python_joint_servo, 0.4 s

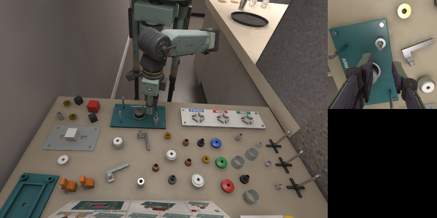R joints -65 110 75 94 68 103 54, 706 125 115, 1 0 -100, 100 5 1, 29. Torso joints 577. Base. Camera 1129 225 571, -68 -8 -73, -21 97 9
arm.servo_j([-1.142, 1.921, 1.306, 1.635, 1.194, 1.789, 0.936])
arm.gripper.move(0.029)
torso.move(0.577)
base.move(0.000, 0.000, 0.000)

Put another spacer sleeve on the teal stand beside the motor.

arm.servo_j([-0.925, 2.021, 1.371, 1.583, 1.106, 1.745, 0.413])
arm.gripper.move(0.032)
